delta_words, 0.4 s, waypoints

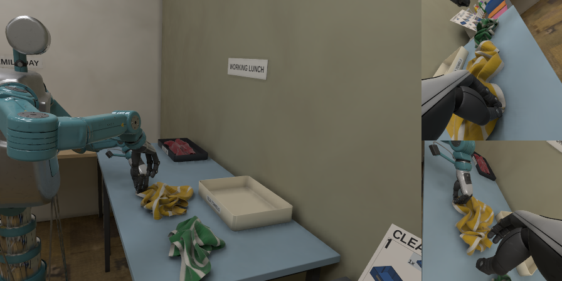R -197 380 1006, 0 100 0, 46 0 89, 44, tips 15 17 124, 21 77 125, 4 76 125. L -260 536 1246, 1 100 -1, -77 1 63, 0, tips 15 -37 124, 22 -48 125, 8 -48 125. Base. Camera 551, 1 24 97, 100 -5 0

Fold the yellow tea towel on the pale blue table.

R right 0 open 1t500500500i500500500m500500500 L left 4 up 6 away 5 tipaway 0t503472488i497517491m497509495 B500500500
